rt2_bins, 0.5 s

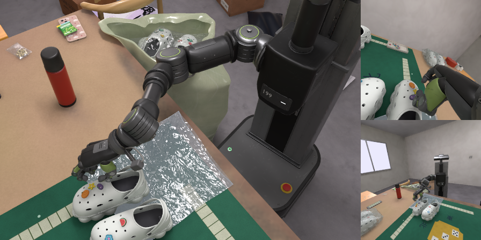R 683 -199 124, 27 7 -96, 65 -75 13, 13, tips 19 30 97, 21 70 97, 6 49 70, -12 47 63, -26 44 58. Camera 878 260 982, -46 -39 -80, -65 76 1

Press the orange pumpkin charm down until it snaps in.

0 114 129 136 88 116 133 213 128 128 128 128 128 128 128 128 128 128 128 128 128 128 128
